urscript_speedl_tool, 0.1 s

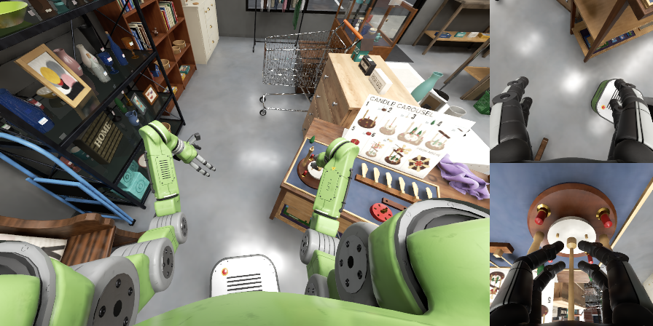R 364 638 426, 20 90 39, -90 2 43, 20, tips 18 -18 147, 18 18 147, -18 18 147, -18 -18 146. L -193 611 438, 40 89 23, 56 -3 -83, 126, tips 18 74 147, 18 -74 147, -18 -74 147, -18 74 147. Base. Camera 739, 0 82 57, 100 0 0

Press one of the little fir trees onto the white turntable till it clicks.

speedl(in_tool([0.069, 0.000, -0.057, 0.00, 0.00, 0.00]), a=5) # right
rq_move(200) # right
set_thumb([0.000, -0.049, 0.000]) # right
set_index([0.000, 0.050, 0.000]) # right
set_middle([0.000, 0.047, 0.000]) # right
set_ring([0.000, -0.046, -0.001]) # right
speedl(in_tool([0.000, 0.000, 0.000, 0.00, 0.00, 0.00]), a=5) # left
rq_move(0) # left
set_thumb([0.000, 0.000, 0.000]) # left
set_index([0.000, 0.000, 0.000]) # left
set_middle([0.000, 0.000, 0.000]) # left
set_ring([0.000, 0.000, 0.000]) # left
set_base([0.000, 0.000, 0.00])
